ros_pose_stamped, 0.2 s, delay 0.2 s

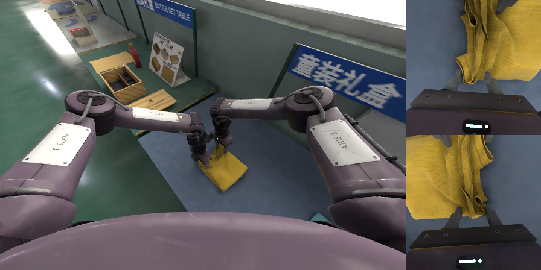R 507 -103 32, -12 -9 -99, 75 64 -15, 54. L 423 0 33, -8 -13 -99, -75 -64 15, 54. Base. Head 0 54. Camera 130 0 695, 58 0 -82, 0 -100 0
right_pose: {position: {x: 0.5075, y: -0.1028, z: 0.0317}, orientation: {x: -0.418, y: -0.905, z: 0.065, w: 0.034}}
right_gripper: {position: 0.0535}
left_pose: {position: {x: 0.4225, y: 0.0004, z: 0.0330}, orientation: {x: 0.906, y: -0.416, z: -0.011, w: 0.076}}
left_gripper: {position: 0.0544}
base: {forward: 0.0000, left: 0.0000, turn_left: 0.000}
head: {pan: 0.002, tilt: 0.949}

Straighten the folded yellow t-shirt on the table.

right_pose: {position: {x: 0.5047, y: -0.0985, z: 0.0362}, orientation: {x: -0.418, y: -0.907, z: 0.038, w: 0.027}}
left_pose: {position: {x: 0.4252, y: -0.0031, z: 0.0359}, orientation: {x: 0.907, y: -0.417, z: 0.004, w: 0.052}}
base: {forward: 0.0001, left: 0.0000, turn_left: 0.000}
